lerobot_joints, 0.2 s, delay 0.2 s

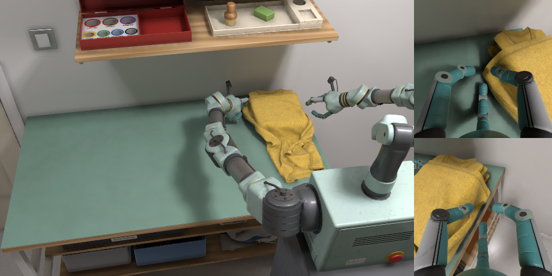R joints 97 26 -136 65 2 13 -120, 746 -150 834, 59 51 -62, 9 -81 -58, 39, tips 0 -28 147, 24 14 147, -24 14 146. L joints 70 19 -61 33 -97 51 -97, 796 157 815, 58 -53 -62, -2 -77 64, 34, tips 0 25 147, 22 -13 146, -22 -13 147. Torso joints 285. Base. Camera -551 503 1993, 70 -11 -70, -14 -99 1
{"right_j1.pos": 97.3, "right_j2.pos": 25.6, "right_j3.pos": -136.3, "right_j4.pos": 64.9, "right_j5.pos": 1.8, "right_j6.pos": 12.9, "right_j7.pos": -120.3, "right_grip.pos": 28, "right_thumb_x.pos": 0.0, "right_thumb_y.pos": -27.6, "right_thumb_z.pos": 146.8, "right_index_x.pos": 24.2, "right_index_y.pos": 14.4, "right_index_z.pos": 146.8, "right_middle_x.pos": -23.7, "right_middle_y.pos": 13.6, "right_middle_z.pos": 146.1, "left_j1.pos": 69.9, "left_j2.pos": 18.6, "left_j3.pos": -61.1, "left_j4.pos": 33.4, "left_j5.pos": -96.7, "left_j6.pos": 51.4, "left_j7.pos": -97.0, "left_grip.pos": 24, "left_thumb_x.pos": 0.0, "left_thumb_y.pos": 24.7, "left_thumb_z.pos": 146.6, "left_index_x.pos": 21.5, "left_index_y.pos": -12.6, "left_index_z.pos": 146.3, "left_middle_x.pos": -22.1, "left_middle_y.pos": -12.5, "left_middle_z.pos": 146.6, "t1.pos": 285.0, "forward.pos": 0.0, "left.pos": 0.0, "turn_left.pos": 0.0}

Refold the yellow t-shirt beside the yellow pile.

{"right_j1.pos": 99.4, "right_j2.pos": 26.8, "right_j3.pos": -136.9, "right_j4.pos": 68.8, "right_j5.pos": -4.9, "right_j6.pos": 14.2, "right_j7.pos": -127.1, "right_grip.pos": 28, "right_thumb_x.pos": 0.0, "right_thumb_y.pos": -27.9, "right_thumb_z.pos": 147.3, "right_index_x.pos": 23.8, "right_index_y.pos": 14.4, "right_index_z.pos": 146.3, "right_middle_x.pos": -23.9, "right_middle_y.pos": 13.8, "right_middle_z.pos": 146.2, "left_j1.pos": 69.9, "left_j2.pos": 18.6, "left_j3.pos": -61.1, "left_j4.pos": 33.4, "left_j5.pos": -96.7, "left_j6.pos": 51.4, "left_j7.pos": -97.0, "left_grip.pos": 24, "left_thumb_x.pos": 0.0, "left_thumb_y.pos": 24.9, "left_thumb_z.pos": 146.1, "left_index_x.pos": 21.8, "left_index_y.pos": -12.9, "left_index_z.pos": 146.4, "left_middle_x.pos": -22.5, "left_middle_y.pos": -12.2, "left_middle_z.pos": 146.7, "t1.pos": 285.0, "forward.pos": 0.0, "left.pos": 0.0, "turn_left.pos": 0.0}
